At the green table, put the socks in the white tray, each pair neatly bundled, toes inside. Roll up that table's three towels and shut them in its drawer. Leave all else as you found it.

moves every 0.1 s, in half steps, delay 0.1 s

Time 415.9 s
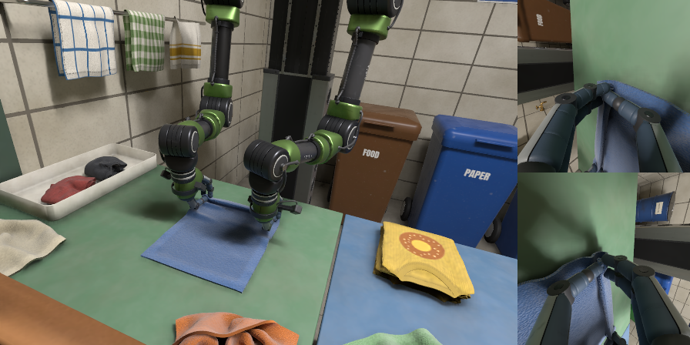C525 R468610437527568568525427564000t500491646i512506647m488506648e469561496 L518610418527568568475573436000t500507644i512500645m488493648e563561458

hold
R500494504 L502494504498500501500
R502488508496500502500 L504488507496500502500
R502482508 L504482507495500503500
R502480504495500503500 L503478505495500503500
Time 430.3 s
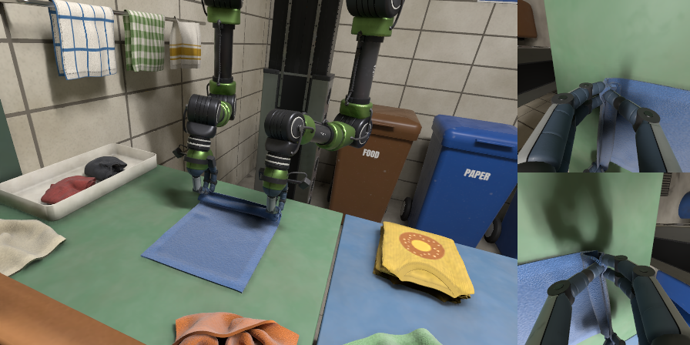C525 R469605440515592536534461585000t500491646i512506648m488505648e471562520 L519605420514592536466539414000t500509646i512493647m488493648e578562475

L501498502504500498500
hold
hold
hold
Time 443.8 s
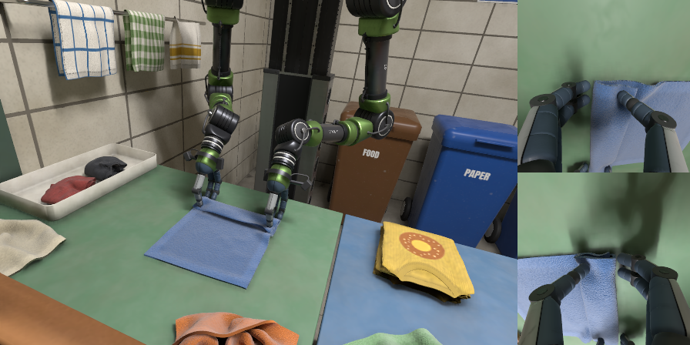C525 R469612437495599488537512592036t500472645i512525647m488525646e466556545 L518612418495599488464487408034t500526646i512474647m488475647e599557487

R497498490507500496500t500504500i500495500m500495500 L495498491510500497500t500494500i500505500m500506500
R495496491513500495500t500504500i500495500m500495500 L495496491513500495500t500494500i500505500m500506500
R497494490520500492500t500504500i500495500m500495500 L497496490520500492500t500494500i500506500m500506500
R497494490526500489500t500504500i500495500m500495500 L497494490526500489500t500494500i500505500m500506500
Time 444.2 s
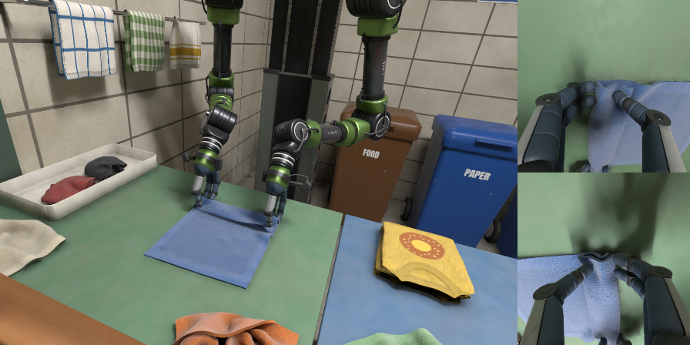C525 R468612436497600493537508593026t500477645i512520647m488520646e468558541 L517612416497600493463492407022t500520646i512480647m488481647e595559486

R496494488529500487500t500504500i500494500m500495500 L496494488530500489500t500494500i500506500m500506500
R496494488534500487500t500504500i500494500m500495500 L496496488534500487500t500493500i500506500m500506500
R494496488536500486500t500504500i500494500m500495500 L496498488536500486500t500493499i500506499m500506499
R495496487537500485500t500504500i500494499m500495500 L494498488537500485500t500493499i500507499m500507499
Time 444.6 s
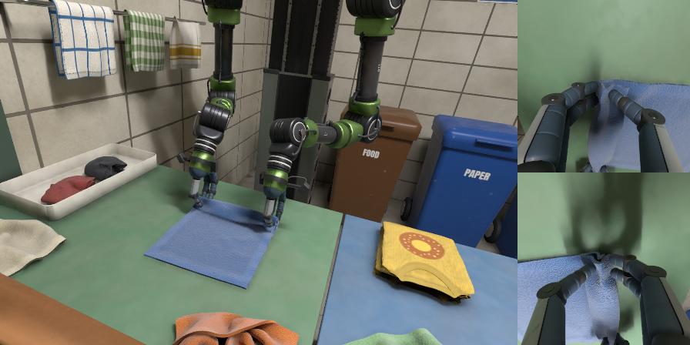C525 R468611434504599510537490592017t500481645i512515647m488515647e471561529 L517611415504599510464510407010t500514646i512486647m488487647e585561481

R495496487539500484500t500504500i500494499m500495500 L494498488539500484500t500493499i500506499m500507499
R495496487541498483500t500504501i500494500m500494500 L495496487541500483500t500498500
R494496489537498485500t500504500m500494499 L496498488537500485500t500499499i500506499m500505499
R495498491532500488500t500505500i500494499m500493499 L497498490532500488500i500507499m500503498
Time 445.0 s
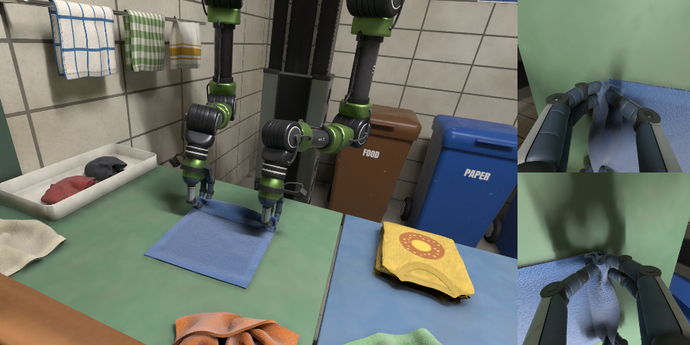C525 R467610432513594531535467588010t500484646i512510648m488512648e471562514 L516611413512594531466533412005t500511646i512488647m488489648e574562471

R497498495520500492500t500502500i500492499m500492499 L497498495520502492500i500507499
Ri500492499 Li500508499
R501500502t500501499i500491498m500491498 Lt500499500i500508499
Rt500506498i500494497m500493497 L501500502i500506499m500502500
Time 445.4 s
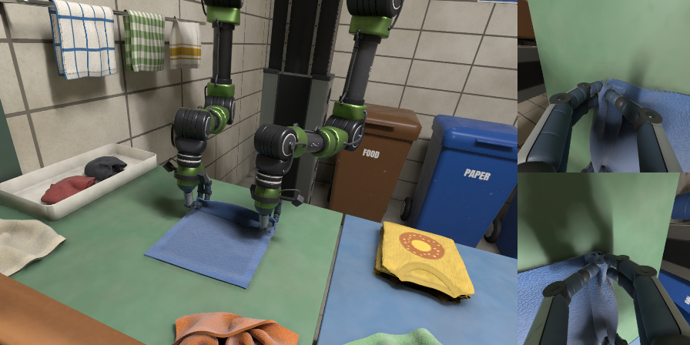C525 R466610431517589541533455583008t500484647i512508649m488509649e471562509 L516610412517589542467545417004t500512646i512491648m488489647e570562467

Rt500511496i500491495m500491495 Lt500494498i500506497m500505499
Rt500515494i500489494m500488494 Lt500490496i500510495m500508497
Rt500515494i500488494 Lt500486494i500512494m500511496
hold
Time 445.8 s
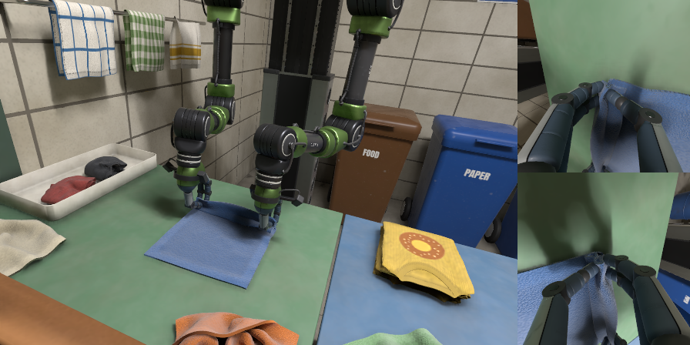C525 R466610432517589542533455583005t500485646i512507648m488508648e471562508 L516610412517589542467545417003t500511646i512492648m488491647e570562467

hold
R504500507489500506500 L505500509489500506500m500509496
R505498513480500508500 L505498513478500509500
R508498520469500514500 L508498520468500512500
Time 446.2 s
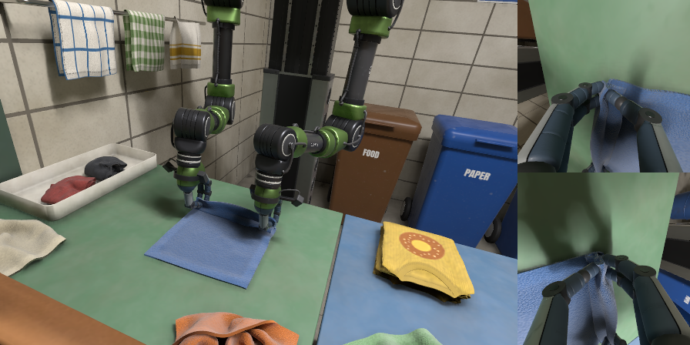C525 R467610432516591539533458584005t500485646i512507648m488508648e471562511 L516610412516591539466542416002t500511646i512492648m488491647e572562469

R509496522463500515500 L509496522463500515500
R510496524463500515500 L509496522463500515500
R508496520464500514500 L508496520464500514500
R505498513476500510500 L505498513476500510500
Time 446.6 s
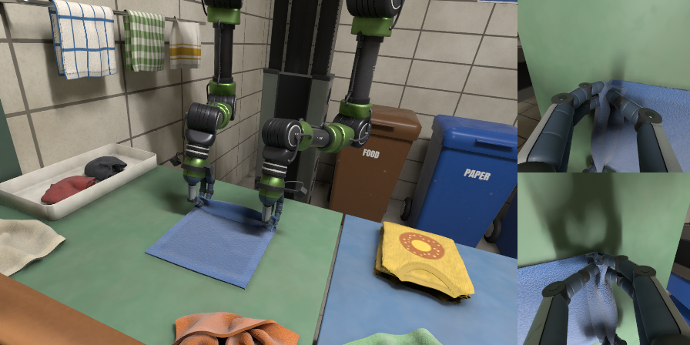C525 R468610435508597521536477590005t500485646i512506647m488507647e471561526 L517610415509597521464522410002t500511646i512493648m488492647e582562479

L504498507
hold
hold
hold
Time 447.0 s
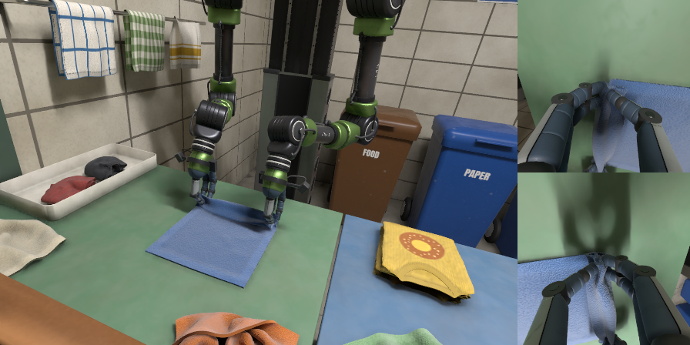C525 R468610435505599513537486592005t500485646i512506647m488507647e471561530 L517610416505599513463514408002t500511646i512493648m488492646e586561481

R501498502 L501500502
R502496504494500501500t500512495i500492496m500492496 L502498504495500503500t500490495i500509495m500506497
R503496505485500506500t500505497i500501498m500501498 L503496505485500506500t500498498i500500498m500498499
R503490510480500508500t500496499i500512499m500511499 L503490510480500508500t500508499i500490499m500490500
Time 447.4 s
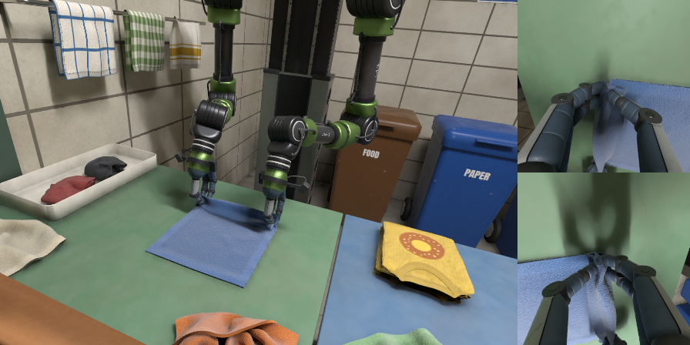C525 R468609435505599512537487592005t500485646i512506647m488507647e470560532 L517610416504599512463512408002t500512646i512492647m488492646e587561482

R504482512480500508500t500493500i500514500m500514500 L504482512480500508500t500511500i500486499m500487500
R505474513483500506500t500492500i500514500m500513500 L505474513483500506500t500512501i500486500m500488501
R506474515i500508500 L506474512t500506500i500492500m500493500
R506480517493500504500t500498500i500503500m500503500 L506480517495500503500t500502500i500497500m500498500
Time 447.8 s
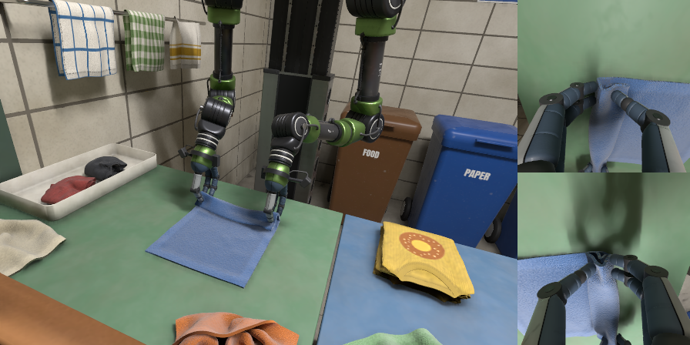C525 R469607437501600501537499593025t500478645i512520646m488521646e469558538 L518607418500600501463501407026t500522646i512479647m488479647e593559485

R507488519495500503500 L507488519495500503500
R507494519m500499500 L507494519
hold
R504498507 L504498507
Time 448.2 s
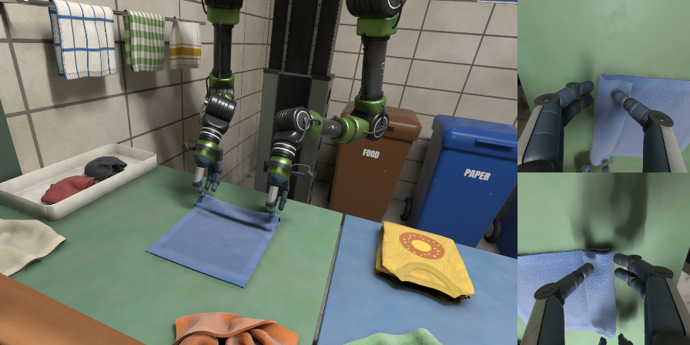C525 R469605439499600499537502593028t500477645i512522646m488522646e467557542 L519605420499600498463498407028t500523645i512478646m488478646e596558487

hold
hold
hold
R504508507496500500500 L501508502496500502500
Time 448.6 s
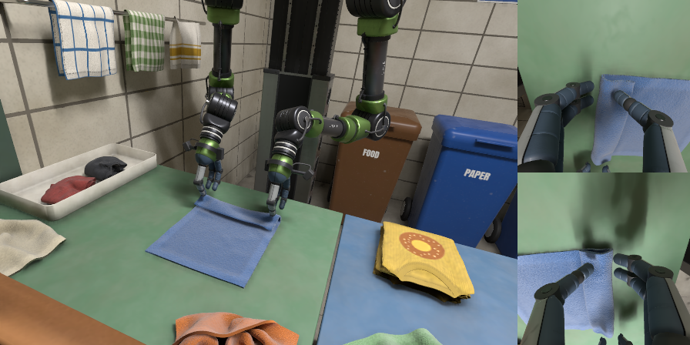C525 R470605440499600498537502593028t500477645i512522646m488522646e467557542 L519605420499600498463498407028t500523645i512478646m488478646e597558487

R505516513490500503500 L500516504493500504500
R506528515487500505500 L500528504488500504500
R505532513485500506500 L502532504485500506500
R505534509487500505500 L501534502487500505500
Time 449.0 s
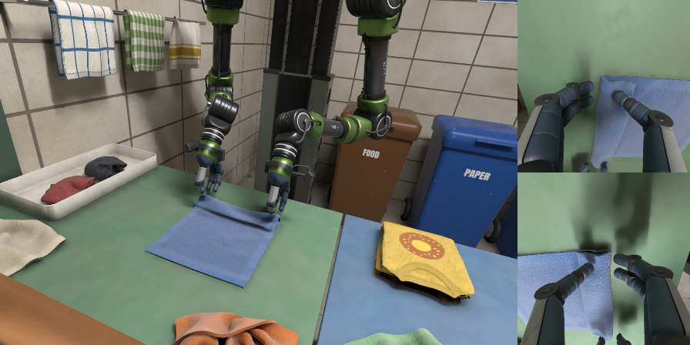C525 R470608441498600494537507593028t500477645i512522646m488522646e465555547 L519608421498600494463494407028t500523645i512478646m488478646e600557487

R503530505488500504500 L501532502489500506500
R502522504 L501522502493500504500
L501512502
hold
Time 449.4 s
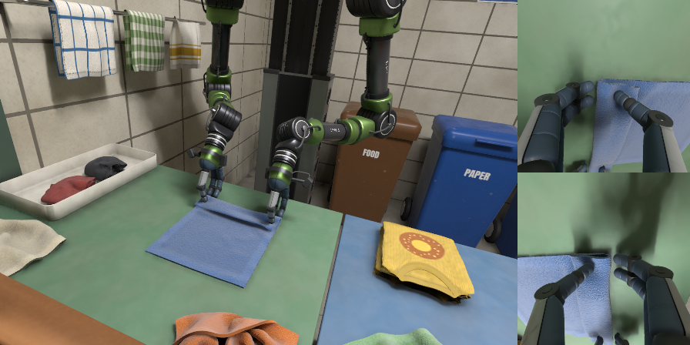C525 R471612442496599488537513592028t500477645i512522646m488522646e463554550 L519612421495599488463487408028t500523645i512478646m488478646e602556488

hold
hold
R498498496506500499500t500502500i500499500 L498498496505500497500t500499500i500501500m500501500
R497494495510500497500t500505500i500496500m500496500 L497496495509500495500t500495500i500505500m500504500
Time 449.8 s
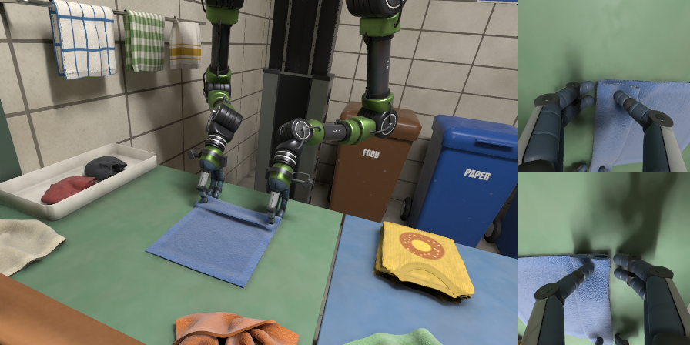C525 R471612442496599488537513592028t500477645i512522646m488522646e463554549 L519612421495599488463487408027t500523645i512478646m488479646e602556488

R498494492512500496500 L496494493512500496500
R497494495512500496500t500505500i500496500m500496500 L497494495512500496500t500496500i500505500m500504500
R497496495511500494500t500505500i500496500m500496500 L500494496512500496500t500495500i500505500m500504500
R498496496511500494500t500505500i500496500m500496500 L498496496511500494500i500505500m500504500
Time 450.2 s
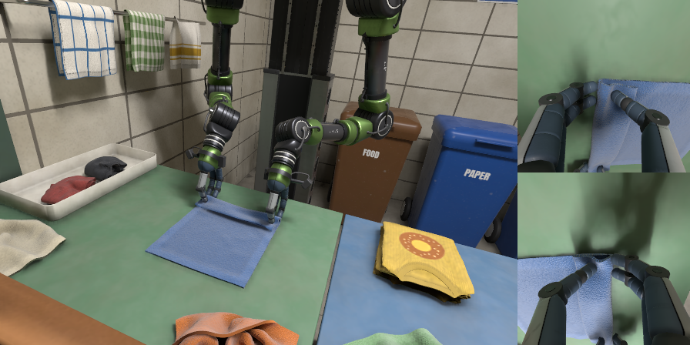C525 R470611441498600494537506593018t500483645i512518646m488518646e466556546 L519612420497600494463494407017t500518645i512484647m488483646e598557487

R498496496511500494500t500505500i500495500m500496500 L498496496511500494500t500496500i500505500m500504500
R498496496512500496500t500505500i500495500m500496500 L498496496512500496500t500495500i500505500m500505500
R500496496512500496500t500505500i500495500m500496500 L499498498512500496500t500495500i500505500m500505500
R501498497510500497500t500506500i500495500m500496500 L499498498512500496500t500495500i500505500m500505500
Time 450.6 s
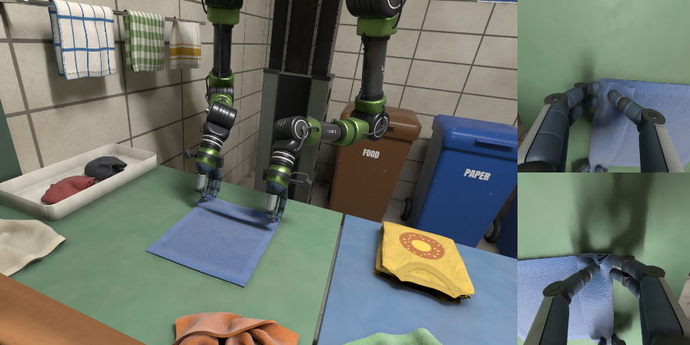C525 R470611440500600501537499593009t500487646i512513647m488514646e468557542 L518611419500600500463500407008t500513646i512489647m488488647e595559486

R500500500t500506500i500494500m500495500 Lt500495500i500505500m500505500
R500500500504500498500t500507499i500494499m500495500 Lt500495500i500506500m500505500
Rt500507499i500493499m500495500 Lt500494500i500506500m500506500
Rt500503499i500493499m500494500 Lt500498499i500507499m500507499
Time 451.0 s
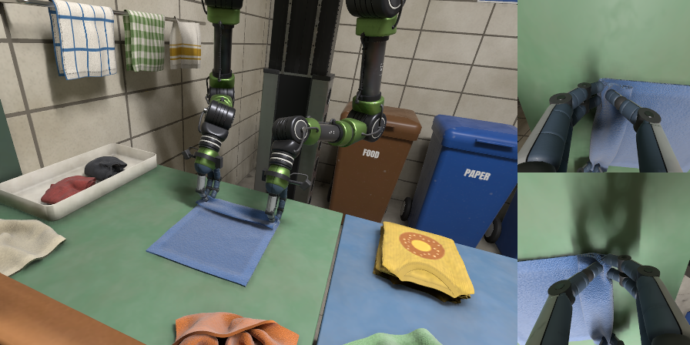C525 R470611440502600503537496593003t500491647i512510647m488511647e468558541 L518611419501600504463504407003t500511647i512492648m488490648e593559485

Ri500493499m500493499 Li500508499m500508499
Ri500492499m500492499 Lm500509498
Ri500492499m500492499 Lt500491497i500506497m500506497
Rt500508497i500495498m500495498 Lt500487495i500508495m500508496
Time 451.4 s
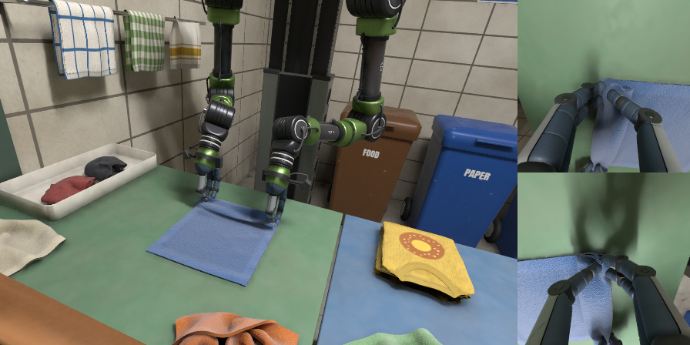C525 R470611440502600504537496593002t500488647i512507649m488508648e468558540 L518611419501600504463504407001t500513647i512495649m488494648e593559485

Rt500513495i500492496m500492496 Lt500483493i500511494m500510494
Rt500518493i500489494m500489495
R499498503502500499500m500489495 L503498501502500499500
R500494504508500498500t500516493 L504492503507500496500
R500486504515500494500 L504486503515500494500
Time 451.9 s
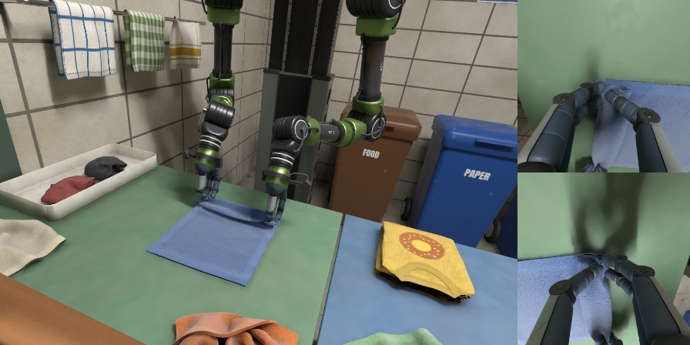C525 R470610441502600505537495593000t500491647i512506648m488507647e468558540 L519611419502600505463505407000t500510646i512494648m488493647e593559485

R500478504527500491500 L503478505526500489500
R498472501534500487500 L502472504534500487500
R497472499539500484500 L500472500537500485500
R497474495541500483500 L500474496539500484500
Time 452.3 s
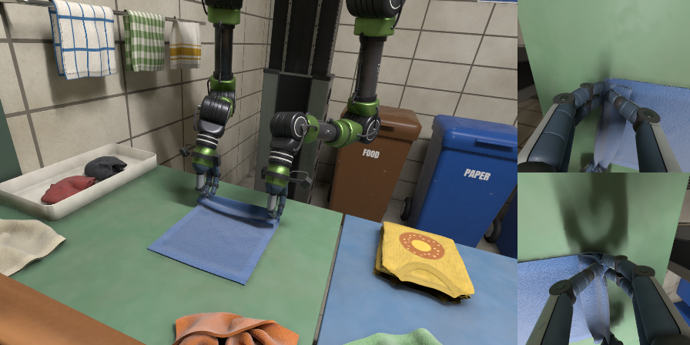C525 R470607441508597521536478590000t500491647i512506648m488507648e470560531 L519607420508598521464522409000t500510646i512494648m488493647e585561481

R496476493541500483500 L499478494541500483500
R495480491537500485500 L499480494537500485500
R495486491530498489500 L499486494531500486500
R496490493520498492500 L500490496520500492500m500511495
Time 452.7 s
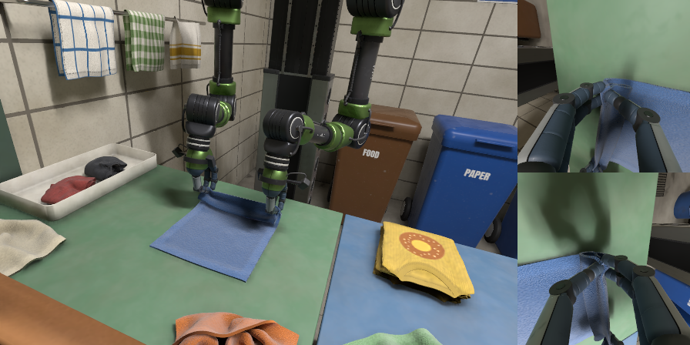C525 R470603440517590541533456583000t500491647i512506648m488508648e471562517 L519604420516590541467543416000t500509646i512494648m488493647e575562473

hold
hold
L501498502502500499500
hold
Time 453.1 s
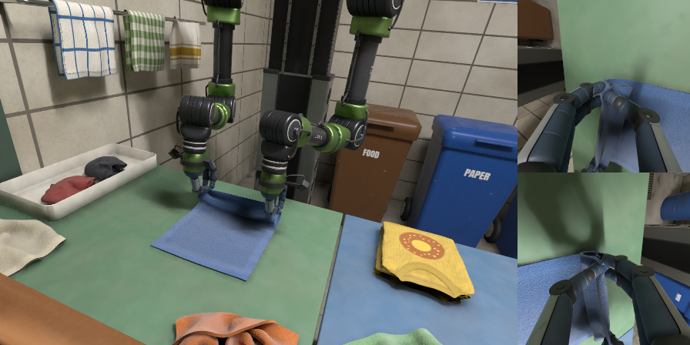C525 R469603440518588545532452581000t500491647i512506648m488508648e471562514 L519603419518588545468548418000t500509646i512494648m488493648e573562470

R501500502
hold
R501500502503500501500 L500500500502500499500
R501500502506500499500 L501500502505500497500
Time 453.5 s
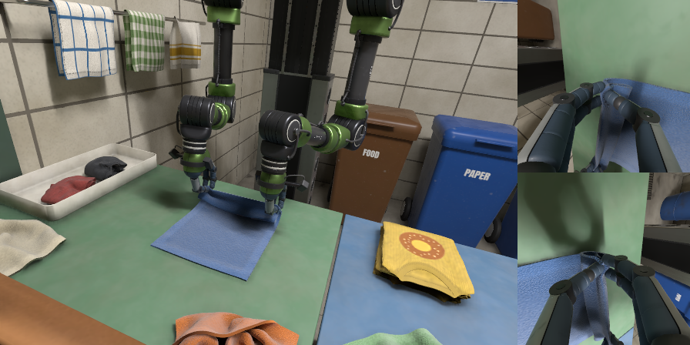C525 R469603440518587545532451581000t500491647i512506648m488508648e471562513 L519603419518587545468549419000t500509646i512494648m488493648e573562470

R500500500515500494500 L500500500515500494500
R499502498522500491500 L502500499522500491500
R497502495532500488500 L501502497530500489500
R497504495536500486500 L501504497536500486500
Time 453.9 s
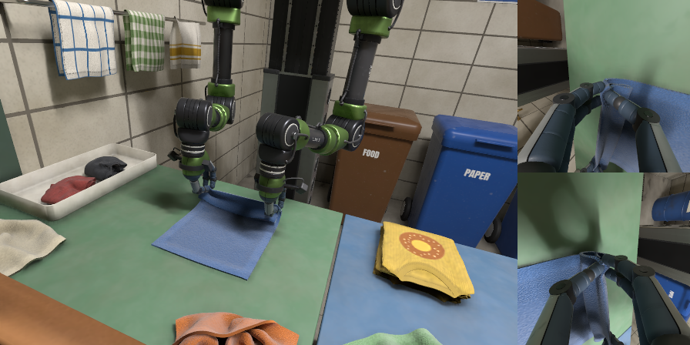C525 R469603440521581554530442576000t500492647i512506648m488508648e470562507 L519603419521581554470558424000t500509646i512494648m488493648e569562466

R497506495541500483500 L498508496541500483500
R497510495543500482500 L498510496543500482500
R497512495543500482500 L498512496543500482500
R496514493539500484500 L500512496539500484500
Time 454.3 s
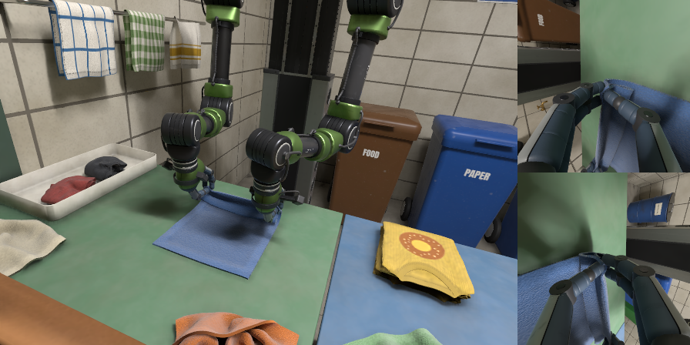C525 R469604439528564571523423560000t500492646i512506648m488508648e469561495 L519605419528564571477577440000t500509645i512493648m488492648e562561457

R495510491528500490500 L498510492528500490500
R495506487 L496506488
R494502483 L493502481
R492500480 L491500478502500499500
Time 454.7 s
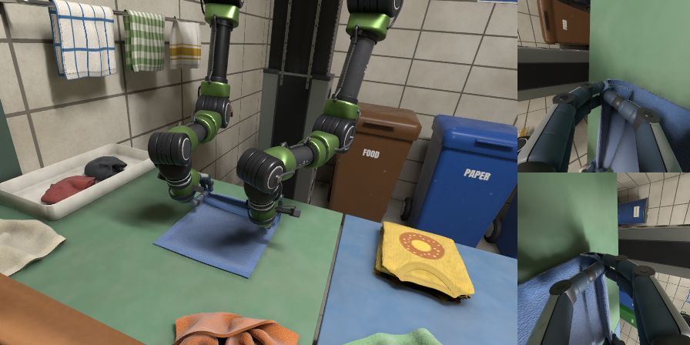C525 R468606437531553579519415550000t500492646i512506648m488508648e467559487 L518606417531553579480585450000t500508645i512493648m488492648e558559450

R492500484 L492500480
R493500486 L494500485
L497500490
hold
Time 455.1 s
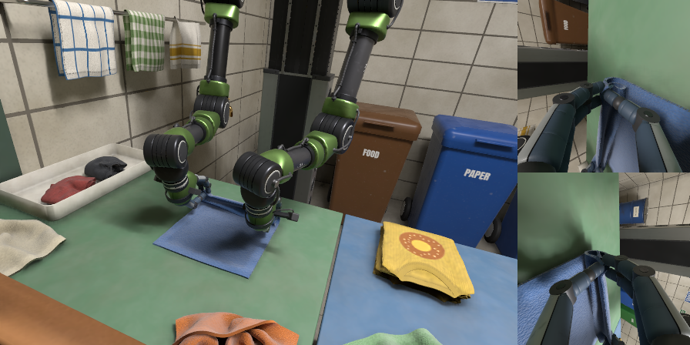C525 R467606434531553579520415550000t500492646i512506648m488508648e467558484 L517606414531553579481585451000t500508645i512493648m488492648e556558447

R501500502500500500500
hold
hold
hold
R498500496496500502500 L498500496496500502500
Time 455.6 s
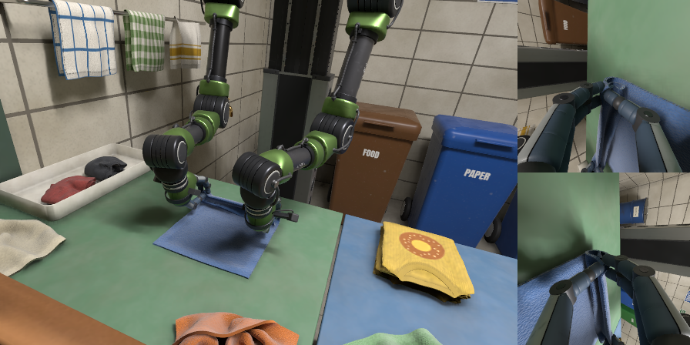C525 R467606434531553579519415549000t500492646i512506648m488508648e467558484 L517606414531553579481585451000t500508645i512493648m488492648e555558447

R495502491493500504500 L497502490493500504500
R495504487485500506500 L494504483485500506500
R494506485480500508500 L494508480480500508500
R495508487476500510500 L493510481476500510500
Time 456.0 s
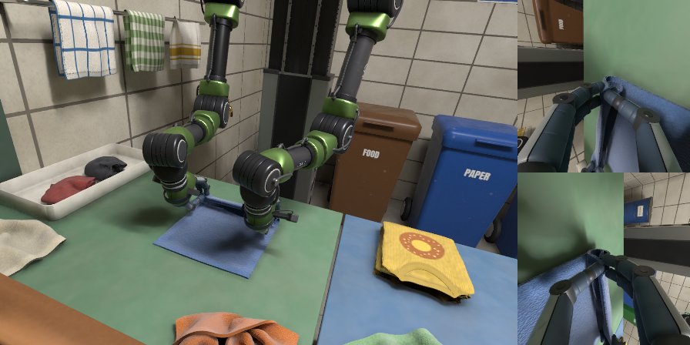C525 R466607432530559575522419555000t500492646i512506648m488508648e467559485 L516607411530559575478581445000t500508645i512493648m488492648e556558448

R494510489476500510500 L495510487476500510500
R497508495481500507500 L497506490481500507500
R499504498
hold
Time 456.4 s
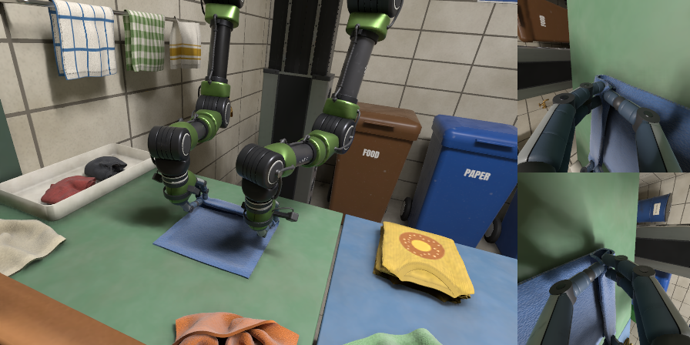C525 R466608430527568568525427563000t500492646i512506648m488508648e467560489 L515608409527568568475573437000t500508645i512493648m488492648e558559450

L500500500
L501500502
hold
R500500500498500501500 L501500502496500502500
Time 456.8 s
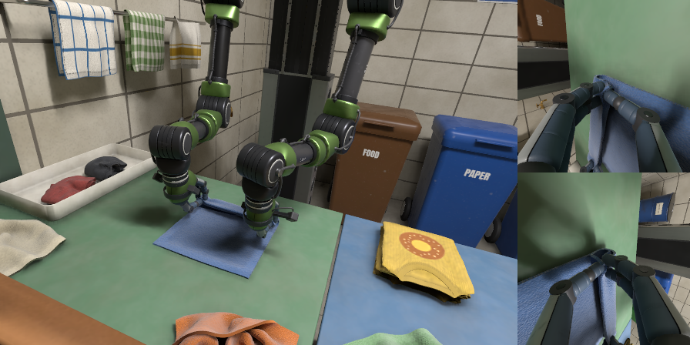C525 R466608430527568568525427564000t500492646i512506648m488508648e468560489 L515609409527568568475573436000t500508645i512493648m488492648e558559451

R500500500493500504500 L501500502492500502500
R499502498488500506500 L501502502487500505500
R501502497483500506500 L500504500485500506500
R500502500485500506500 L500502500485500506500
